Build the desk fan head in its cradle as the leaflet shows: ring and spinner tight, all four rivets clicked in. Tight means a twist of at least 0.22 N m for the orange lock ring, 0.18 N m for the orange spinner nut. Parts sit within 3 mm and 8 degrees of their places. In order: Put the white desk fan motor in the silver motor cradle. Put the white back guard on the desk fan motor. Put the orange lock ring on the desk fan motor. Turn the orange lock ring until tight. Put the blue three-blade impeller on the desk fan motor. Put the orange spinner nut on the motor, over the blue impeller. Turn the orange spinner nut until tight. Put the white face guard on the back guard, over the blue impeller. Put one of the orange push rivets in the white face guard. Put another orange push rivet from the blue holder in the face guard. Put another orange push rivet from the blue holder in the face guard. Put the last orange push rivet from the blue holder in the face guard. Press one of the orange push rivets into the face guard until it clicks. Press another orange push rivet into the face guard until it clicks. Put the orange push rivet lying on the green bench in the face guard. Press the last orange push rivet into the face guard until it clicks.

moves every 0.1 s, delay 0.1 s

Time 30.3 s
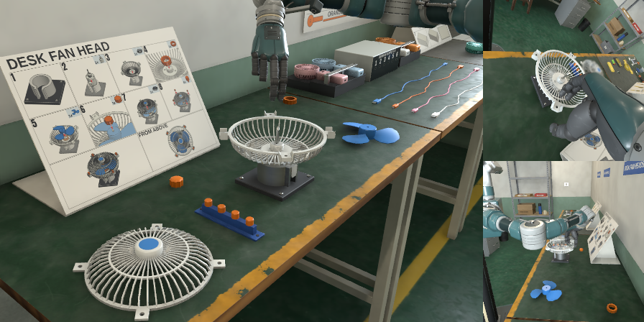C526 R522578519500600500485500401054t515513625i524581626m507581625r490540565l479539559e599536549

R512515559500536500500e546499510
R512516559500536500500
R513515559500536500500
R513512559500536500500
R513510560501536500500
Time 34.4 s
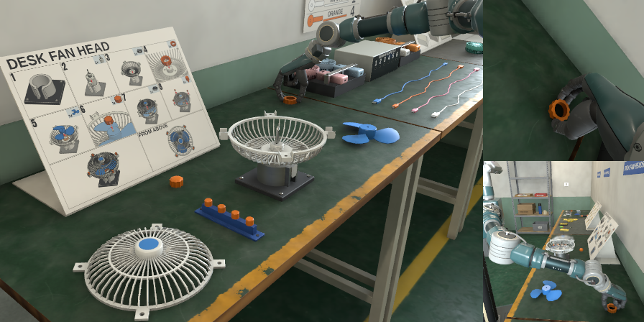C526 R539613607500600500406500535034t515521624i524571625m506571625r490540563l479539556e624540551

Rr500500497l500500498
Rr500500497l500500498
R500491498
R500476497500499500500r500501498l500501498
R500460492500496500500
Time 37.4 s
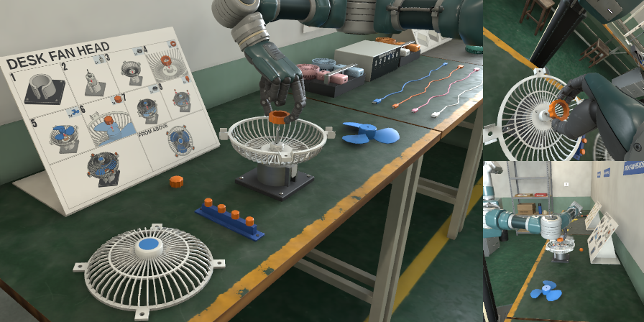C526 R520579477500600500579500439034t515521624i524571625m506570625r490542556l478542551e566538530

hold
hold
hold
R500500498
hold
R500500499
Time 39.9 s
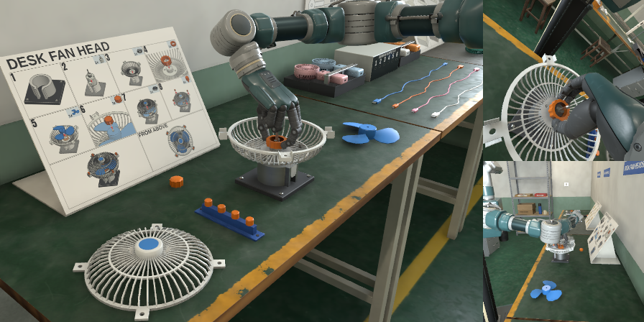C526 R519593478501600500579499439034t515521624i524570625m506570625r490542556l478542551e566544529

R500499499
hold
hold
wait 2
R501500499501522500500
R500500499501544500500
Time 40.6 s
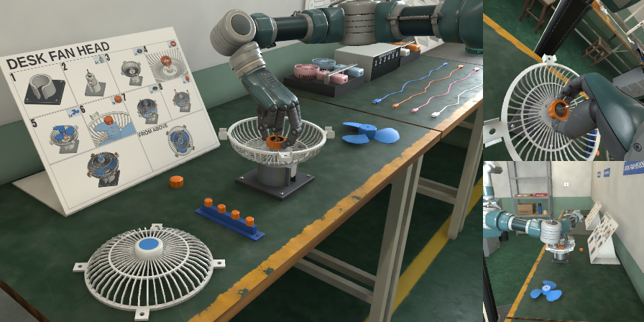C526 R519592478501600501564500423034t515521624i524570625m506570625r490542556l478542551e568544531

R501500500500552501500e538501528
R500500499500553501500
R500500499500554501500
R500500499500553501500
R500500499500549501500e533491516
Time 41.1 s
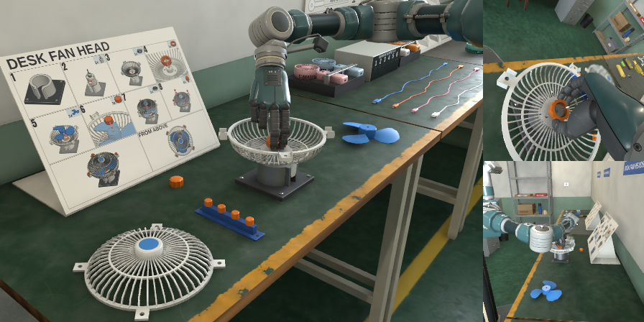C526 R519593478501600501472501404034t514521624i524570625m506570625r490542556l478542551e588544544

R500499500500546501500
R500499499500544501500
R500499499500542501500
R500499499500541500500
R500500499500542500500
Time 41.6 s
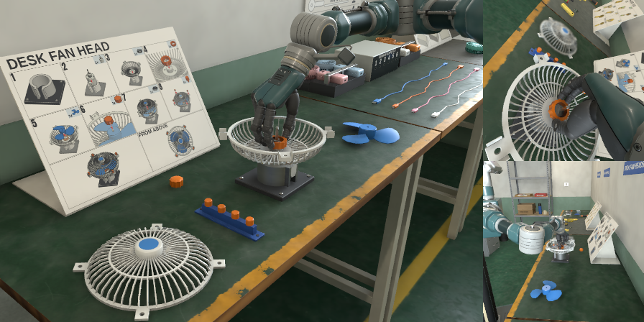C526 R519593478501600501412502453034t515521624i524570625m506570625r490542556l478542551e597541548

R500500499500544501500
R501500499500547501500
R500500499500551500500
R500500499500553500500
R500500499501553500500
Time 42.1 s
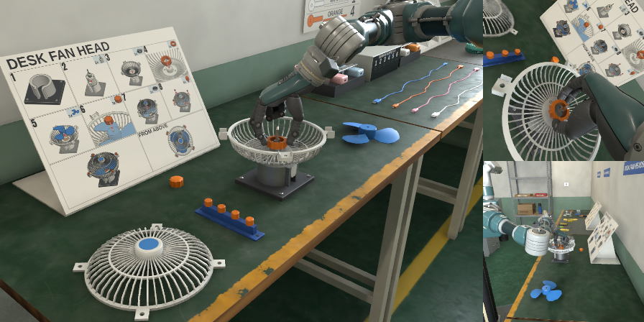C526 R519593478500600500405501533034t514521624i524570625m506570625r490542556l478542551e585548541

R500500499501552499500e454510469
R501500498500550499500e456492471
R501500498500550499500e456464473
R501500498501551498500e458447472
R501500498501553498500e465449471
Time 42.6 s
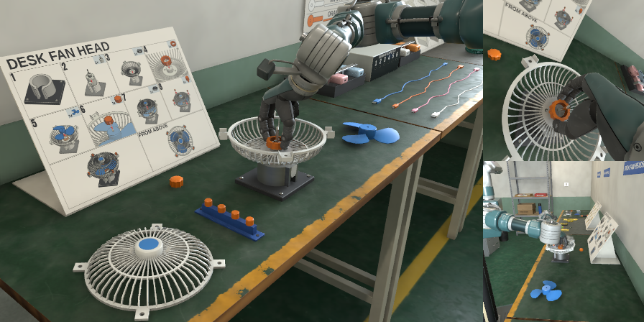C526 R519593478500600500471500596034t513521624i524570625m506571625r490542556l478542551e562538527

R501500499501554499500
R501500499500544499500
R501500498500523499500t504518496i498490498m500491497r500501499
hold
Re499491498
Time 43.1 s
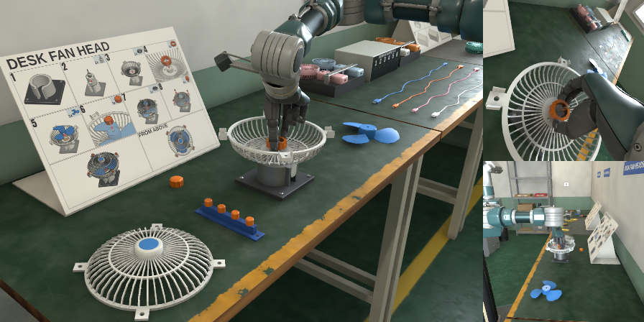C526 R519593478500600501531499595034t514521624i523570625m506570625r490543556l478542551e554529519

hold
hold
hold
Rt502510499i499494499m500495499e500497500
R501500499500499499500t500501500i500499500m500499500e499493498
R501500499500497500500t500499500i500501500m500501500e500493499
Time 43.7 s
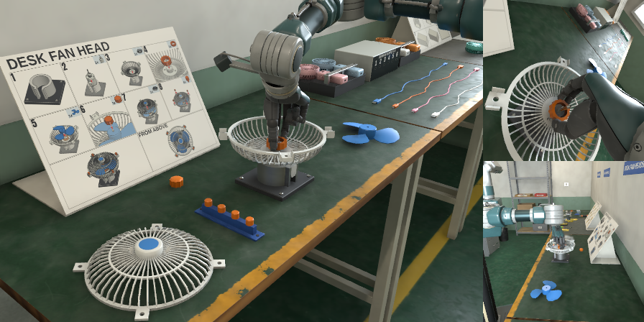C526 R519593478501600501530499595035t515520624i523571626m506571625r490543555l478542551e554525518

R500500498499492500500t500499500i500502500m500502500
R500500499499475500500t500498500i500502500m500502500
R500500499500457500500t500497500i500502500m500502500
R501499499500448500500t500495500i500506500m500507500r500499502l500499501e518486519
R501499499500446500500r500498506l501498505
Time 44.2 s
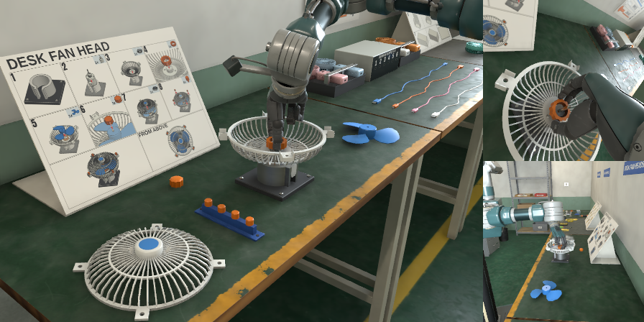C526 R519593478501600500484500599042t515517624i523574626m506574625r490543556l478542551e559521523

R501499499500446501500t500498500m500504500r500499504l500499504e532486529
R501499499500446501500r500498504l501498504
R500498499500446500500r500499505l501498503e544493533
R500499499500446500500l501499503
R501500499500447500500e546497527
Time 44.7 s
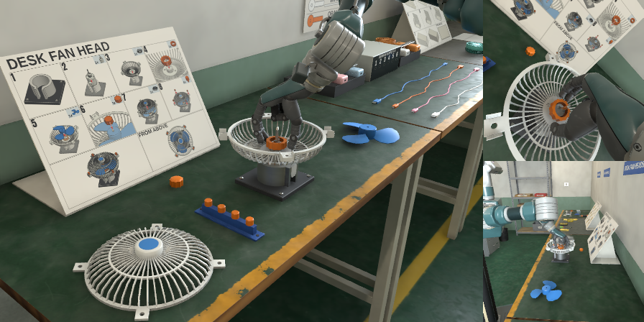C526 R519593478502600501408501538050t515514624i523579626m506579625r490540564l479538557e579516539

R501500499499449500500r500500502l500500501
R500499499499456500500l500500501e528491512
R499499500499465500500l500500501
R500499500499469500500
R500499500499471500500
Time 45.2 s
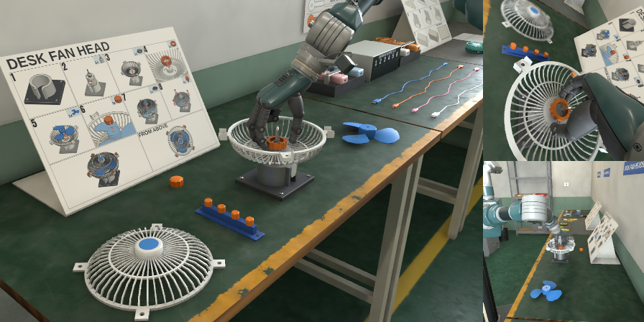C526 R519593478502600501409502459050t515514624i523579626m506579625r490540566l479539559e591511544

R499499500500473501500e501498500
R499500499500474501500e501516504
R500500499500473500500e503530508
R501500499500471499500
R502500499500466500500
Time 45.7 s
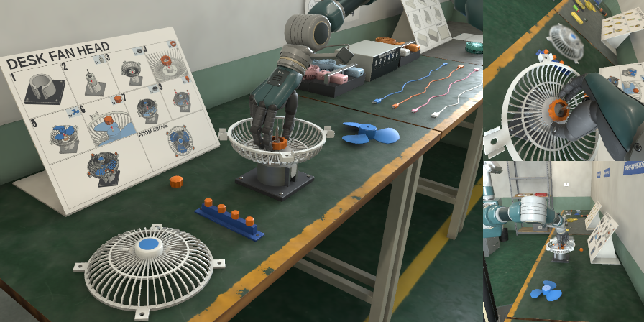C526 R519593478501600501441501419050t515514624i523579626m506579625r490540566l479539559e591518545

R501500498500460500500
R501500498500455500500e474516489
R501500498500450499500
R501499498500446499500e462509478
R500500498500445500500
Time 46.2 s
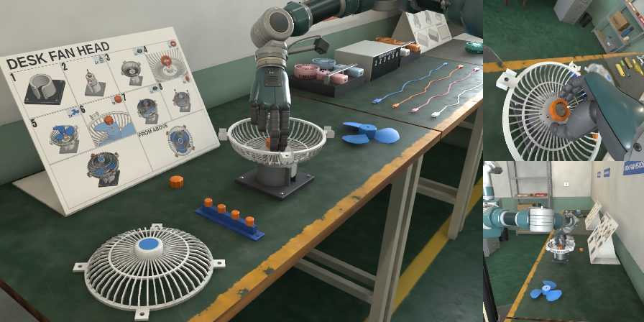C526 R519593478501600501519501402050t515514624i523579626m506579625r490540566l479539559e576526538

R500500499500446500500e460503470
R501500500501446499500
R501500499501445500500e468497469
R501501499501445500500
R500500500502445500500e477496473
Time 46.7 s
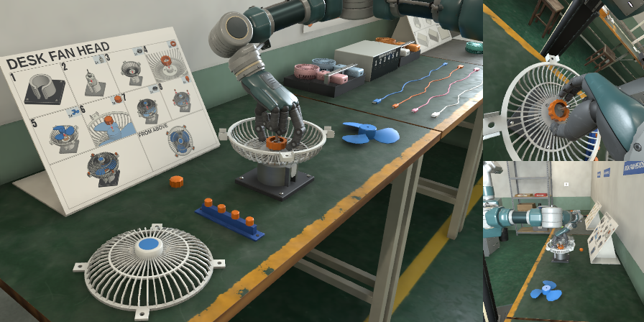C526 R519593478501600499597499474050t515514624i523579626m506579625r490540566l479539559e558527523

R500499500502446501500e481485475
R500499500501460501500e488480482
R501499500501481500500
hold
hold
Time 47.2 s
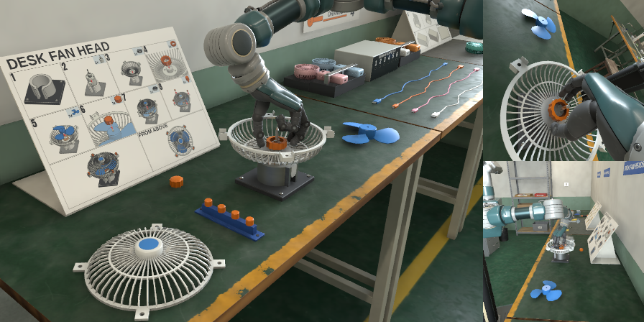C526 R519593478501600500595499531050t515514624i523579626m506579625r490540566l479539559e553521516

R500500499
hold
R501500499501501500500t500504500i500496500m500496500
R501499499501505501500t500505500i500495500m500495500
R500499498501508501500t500505500i500494500m500495500
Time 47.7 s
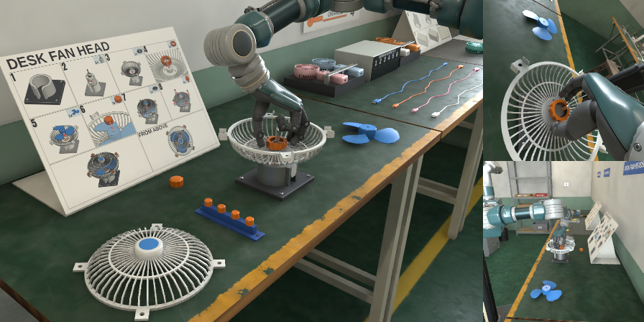C526 R519593478501600501596499529046t515516624i523577626m506577625r490540566l479539559e553521516

R500499499500506501500t500504500i500494500m500495500
Rt500504500i500494500m500495500
R501499499t500501500i500499500m500495500
Ri500497500m500499500
Rt501509499i500494499m500497499r500500499l500501499
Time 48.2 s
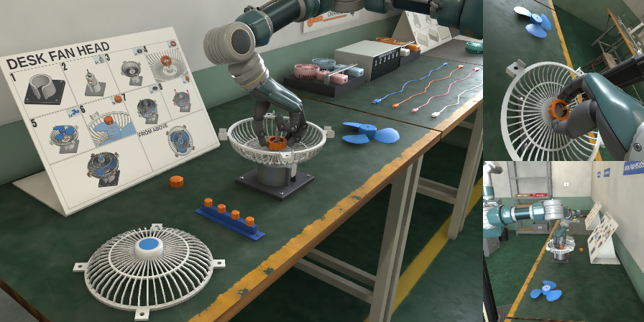C526 R519593478500600501597500522037t514519625i524571626m506571626r490540566l479539559e554522517

R500499499500505500500t502516497i499491498m500494498r500500497l501500498
R500499499500525500500t501514497i499492498l501500497e505502507
R501500499500545500500t502515497i499490498m500492498r500500497l501500497
R501499499500553501500r500500497e519506524
R501499499500554501500t503517496i499489497m499491497r500500497l500500498
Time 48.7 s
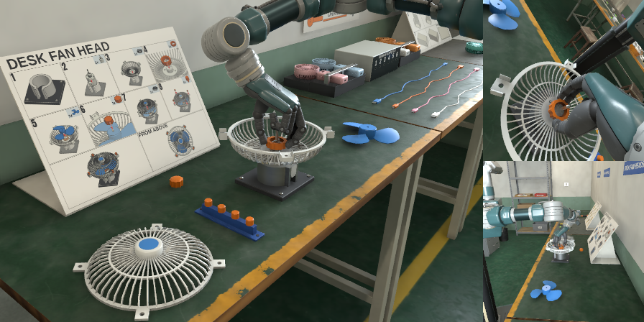C526 R519593478500600501595500468034t514521624i524571626m507571626r490540562l479539555e559523523

R500500499499555501500t503519496i498488497m499490497r500500497l500500498e528502529
R500499499499555501500t503520495r500500497l500501498
R500499499499555501500r500501497l500501498e538496530
R500499499499555501500
R500499499500555501500e540490524
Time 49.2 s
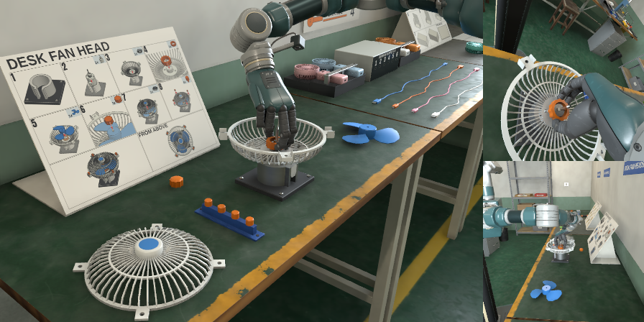C526 R519593478500600501522501402034t514521624i524570626m506570625r491540558l479540552e577522539

R501499499500553501500r499501499l500501499
R501499499499546501500
R500499499500540502500e520478506
R500499499500536501500r500501499l500501499
R500499498500530501500t502518496m500492497e504468494
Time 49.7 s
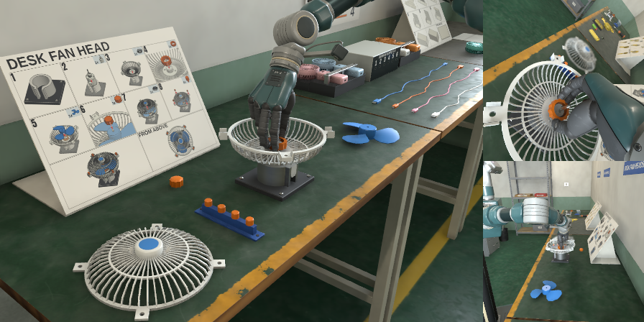C526 R518593478501600501438501422034t515521624i524570626m506570625r490542556l478542551e590512544

R501499498500526501500t502516497i499490498m500493498r500502499e500473492
R502499498500524500500t501514497i499491498m500494498e502489497
R502499498500524500500e505509505
R501499498500527500500t502516497e506526510
R500499498500534500500t503516497e502538510
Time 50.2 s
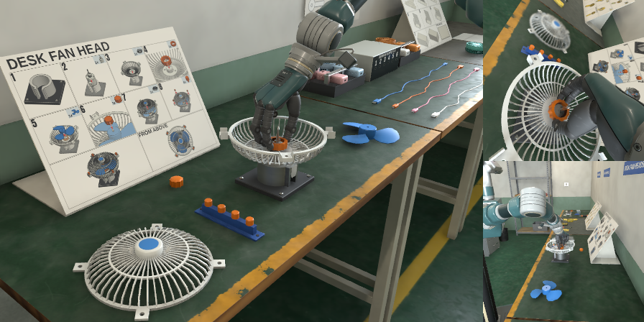C526 R519593478501600501411501454034t514520624i524570626m506570625r490543556l478542551e591510544

R499499499500540501500t503519496i498490498m500492497e495542505
R499499500500546501500t504521495i498489497m500491497
R500499499500552501500
R500499498500555501500
R500499498500555501500e452503470
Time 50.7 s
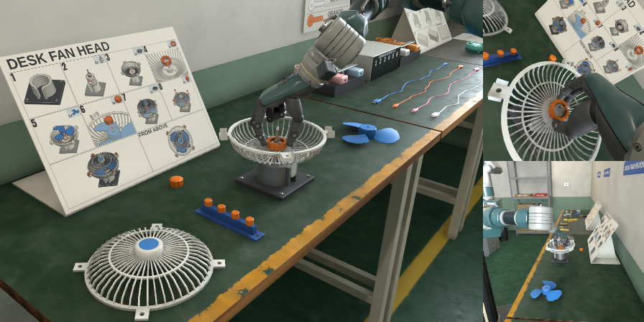C526 R519593478500600500408500539034t514521624i524570626m506570625r490543556l478542551e579524540

R500499498501555500500e453502467
R501500498501555499500e457500464
R501500498500555499500e463487463
R501500499501554499500e468472461
R501500498501543499500e478471468
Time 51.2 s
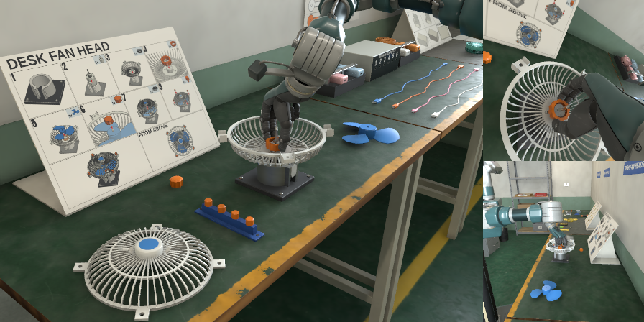C526 R519593478499600501492499600034t514521624i523570625m506570625r490543556l478542551e558519522

R501499498501530499500e488480480
R501499499500522499500e493486486
R501500499500520499500e494488487
R501500497500519499500e494486486
R501500497500517499500e495466475
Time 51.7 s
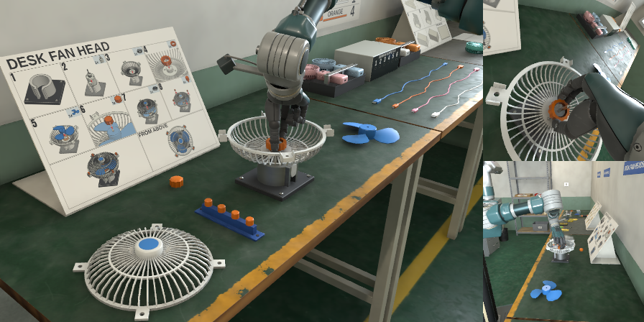C526 R519593478500600501529499596034t514521624i523570626m506570625r490543556l478542551e553510512

R500500499500510500500e497467476
R500499499
hold
hold
Rt503514497i499491498m500494498
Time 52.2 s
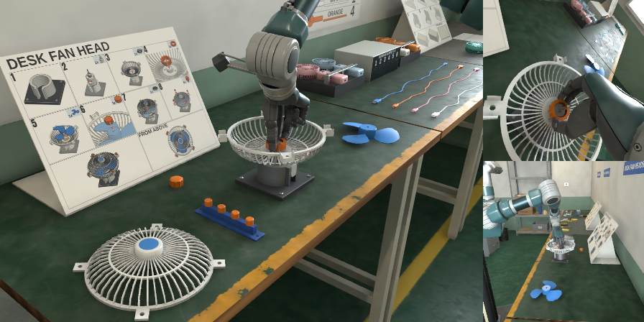C526 R519593478500600501537499593035t515520625i524571626m506570625r490543556l478542551e552501506

Rt502510499i499494499m500496499
Rt500503500i500498500m500499500
R501500499500499500500t500499500i500501500m500501500
R501500499500497500500i500501500
R500500499500491500500t500499500i500502500m500502500
R500500499500473500500t500498500i500502500m500502500
R500499499500455500500t500494500i500506500m500507500r500499502l500499501
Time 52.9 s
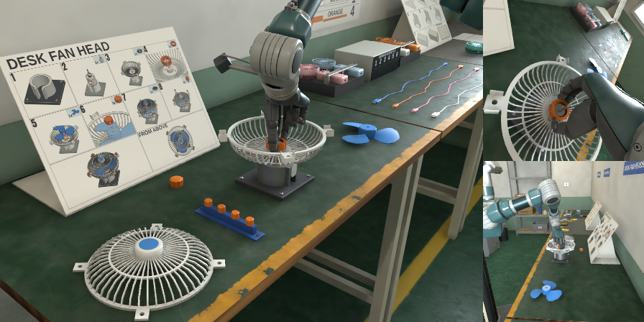C526 R519594478500600501518499598040t515518625i524574626m506573626r490543556l478542551e553500507

R501499499500447500500t500495500i500506500m500508500r500498504l500498504e516501525
R501499498500446500500t500497500m500505500r500497505l501497504e522510538
R500499499500446500500r500499506l501499505
R500499499500446501500m500499500e534507540
R501499498500446501500r500500504l500500503e542518547
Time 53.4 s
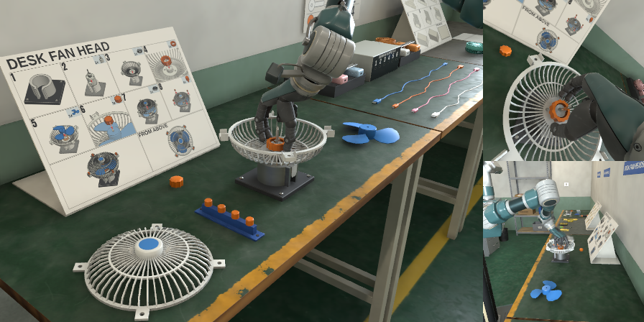C526 R518593478501600501420500560051t515514625i524579626m506580626r490541564l479540557e566502525

R502500498500446500500e549529550
R501500500500446500500l500500502
R500500500500448500500r500500501
R500499499500454501500
R500499499500461500500
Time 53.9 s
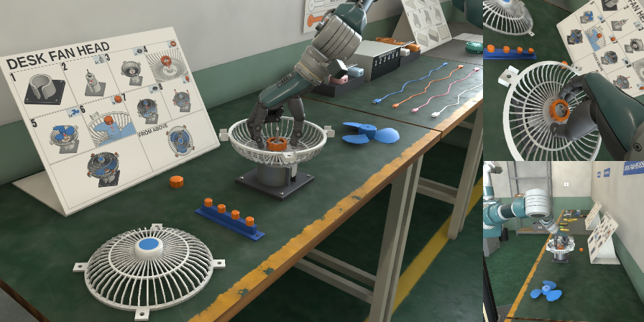C526 R519594478501600502402501478050t515514625i524579626m506579626r490540566l478539559e587508541

R500500499499466499500
R499499499499472500500
R499498500500477501500e498485493
R500499500500480501500e502506503
R500500500500480500500e506527513
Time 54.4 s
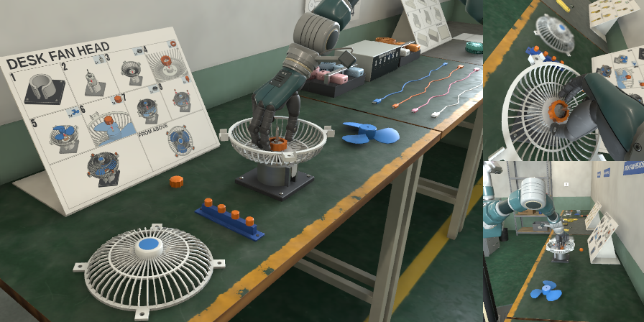C526 R518593478500600501425501433050t515514625i524579626m506579626r490540566l478539559e588501539

R501500499500480500500e506538515
R501500499500475500500
R501500499500468500500
R501500499500464499500
R501500498500458499500e479520493
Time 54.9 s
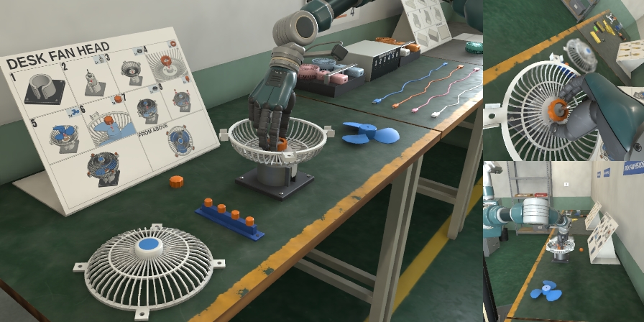C526 R519593478501600501476501403050t515514625i524579626m506579626r490540566l478539559e587518544

R500500498500450500500
R500500498500446500500e462513479
R501500499501445500500
R501500499501445500500e461504471
R501500499501446500500
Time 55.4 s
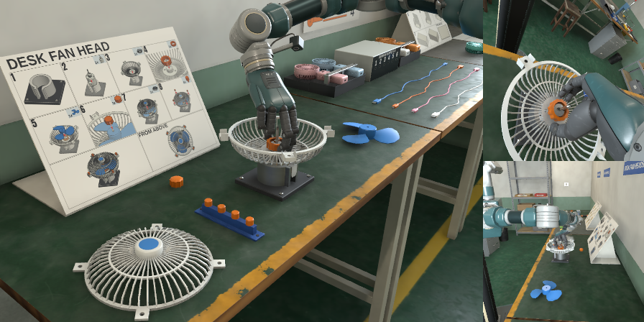C526 R519593478500600499569500427050t515514625i524579626m506579626r490540566l478539559e568524533

R501500499502446500500e466499468
R501500499502445500500
R500500499502445500500e475495471
R500501500502446500500
R500500500502461500500e488492483
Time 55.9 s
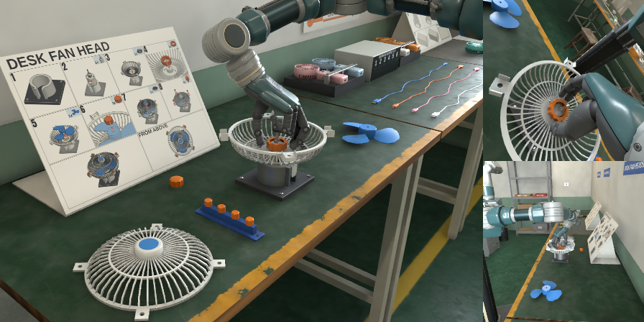C526 R519593477501600499599500517050t515514625i524579626m506579626r490540566l478539559e555523519

R500500500502483500500
hold
hold
hold
hold
R501499499500505501500t500504500i500496500m500496500
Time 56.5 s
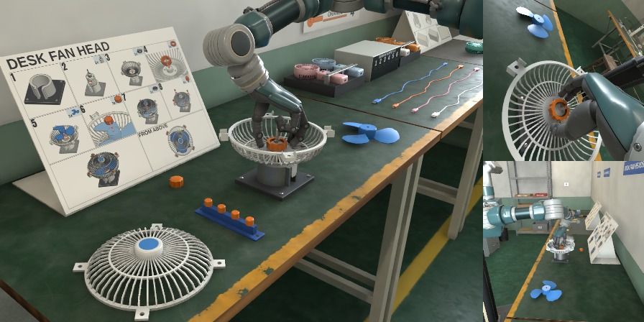C526 R519593478500600501597499524050t515514625i524579626m506579626r490540566l478539559e553522516

R502499500500509501500t500505500i500494500m500494500
R502499500500507500500t500505500i500494500m500494500
Rt500505500i500493500m500494500
Rt500505500i500493500m500494500
Rt500499500i500493500m500494500
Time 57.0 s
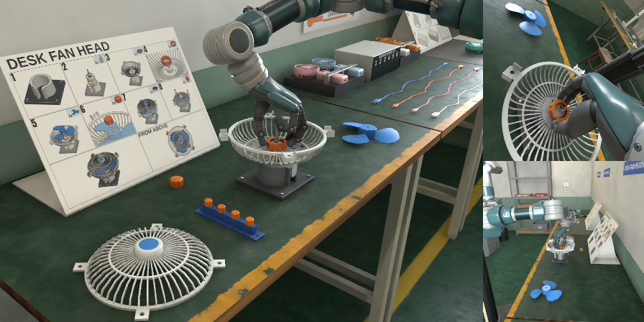C526 R519593478500600501599500515037t515519625i524571626m506571626r490540566l478539559e554522518

Rt501505499i499496499m500497499
R500500499500504501500t501514497i499494498m500496498r500500498l501500498
R500500499500522501500t502522495i499492497m500494497r500500497
R500500499500542500500m500492497r500500497l501500497e512506516
R501500499499552500500t502520496i499489498m499490497r500500497
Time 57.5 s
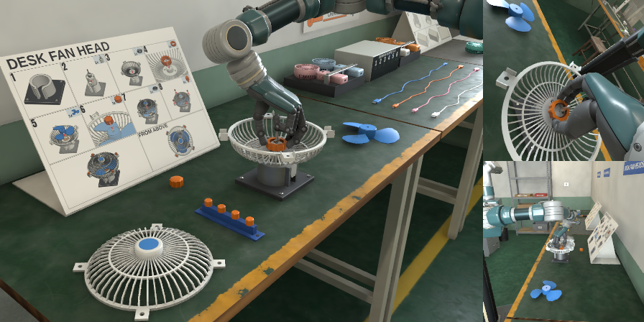C526 R519593478500600501599500483034t514521624i524570625m507570625r490540563l479539557e557523521

R501499499499554501500r500500497l500500498e524503527
R501499499499554501500r500500497l500500498
R500500499500554500500i498489497m500490497r500500497l500501498e533500529
R500500499499554500500
R500499500499554501500t503520496r500501497l500501498e541495528
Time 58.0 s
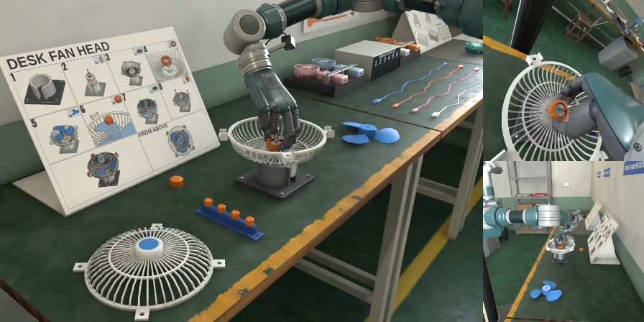C526 R519594478501600501529500404034t514521624i524570626m506570626r490540559l479540554e573524536

R500499500500554501500
R500499500500553501500e536486518
R501499499499547502500r500501499l500501499
R501500499500540502500e518476504
R501500499500536501500e508464496
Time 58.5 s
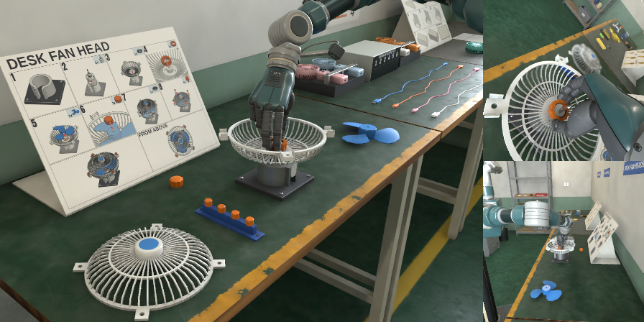C526 R519594478500600501451501413034t515521625i524570626m506570626r490542557l478542552e589515544

R501499499500530500500i498488497r499501499l500500499
R501499499500525500500e500477493
R501500499500523500500e503496500
R502500499500523500500e506514507
R501500498500527500500e506530511
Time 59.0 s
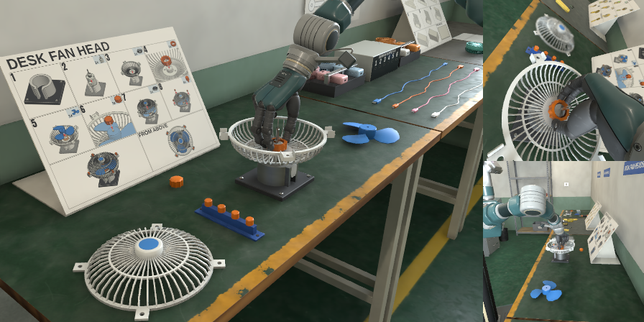C526 R519594478501600501416501446034t515521625i524570626m506570626r490542556l478542551e591507543

R500500499500535500500e503540510
R500499500500542501500e495542505
R500499499500548501500
R500500499500552501500
R500500498500554501500
